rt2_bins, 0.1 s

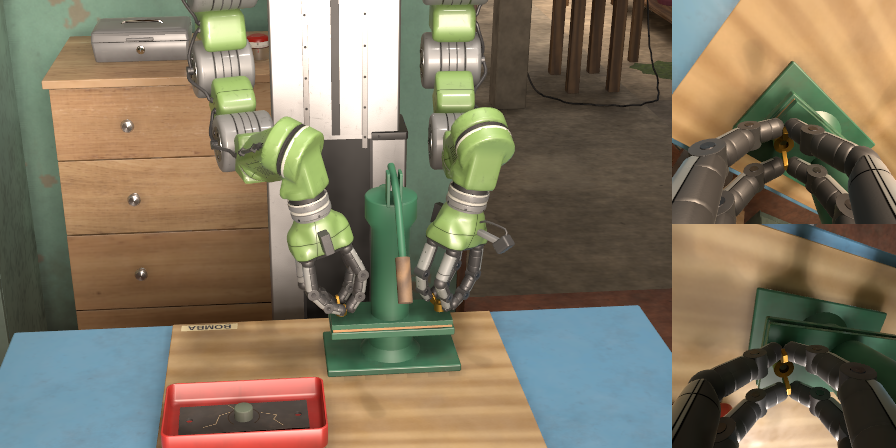R 479 -25 107, 0 25 -97, -24 94 25, 0, tips 18 -8 147, 18 7 147, -18 11 146, -18 -4 145. L 475 129 108, 1 -20 -98, 68 -72 16, 0, tips 19 7 146, 18 -8 145, -18 -6 146, -18 9 147. Base. Camera 1903 -97 864, -91 4 -40, 5 100 -1

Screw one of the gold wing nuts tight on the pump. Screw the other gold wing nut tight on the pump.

0 128 129 133 129 129 127 255 128 123 131 128 135 131 128 134 131 128 123 131 128 128 133 128 128 125 255 128 132 130 128 123 130 128 122 131 128 135 131 128 128 128
